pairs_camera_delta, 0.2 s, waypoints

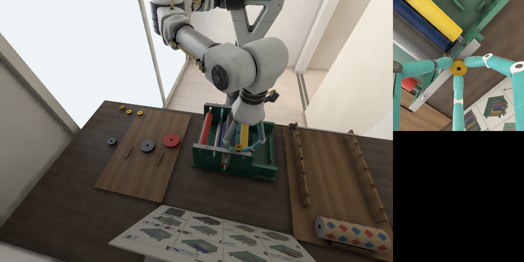R 134 51 574, 3 64 77, -1 77 -64, 20, tips 0 -16 198, 14 8 198, -14 8 199. Base. Camera 644, -4 -63 -77

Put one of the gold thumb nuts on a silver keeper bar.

position x=-1 y=+2 z=+3 rotation rx=-1.2 ry=-0.5 rz=+0.4 grip=-15 thumb thumb_x=+0 thumb_y=+13 thumb_z=-4 index index_x=-16 index_y=-10 index_z=-6 middle middle_x=+18 middle_y=-10 middle_z=-8 | base forward=+0 left=+0 turn_left=+0.0
